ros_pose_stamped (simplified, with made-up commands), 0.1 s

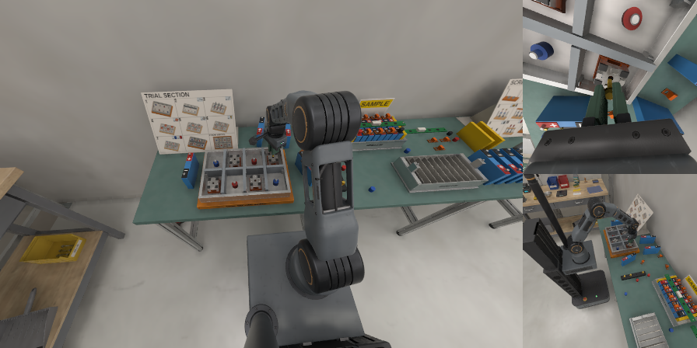R 541 57 127, 1 0 -100, 87 49 1, 12. Base. Head -5 56. Camera 11 160 718, 56 -5 -83, -9 -100 0
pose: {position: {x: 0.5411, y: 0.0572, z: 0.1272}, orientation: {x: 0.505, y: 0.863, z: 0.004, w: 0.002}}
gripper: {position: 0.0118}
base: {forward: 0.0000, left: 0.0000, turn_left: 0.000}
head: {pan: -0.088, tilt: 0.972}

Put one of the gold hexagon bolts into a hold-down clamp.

pose: {position: {x: 0.5425, y: 0.0562, z: 0.1257}, orientation: {x: 0.506, y: 0.863, z: 0.003, w: 0.000}}
gripper: {position: 0.0000}
head: {pan: -0.089, tilt: 0.970}
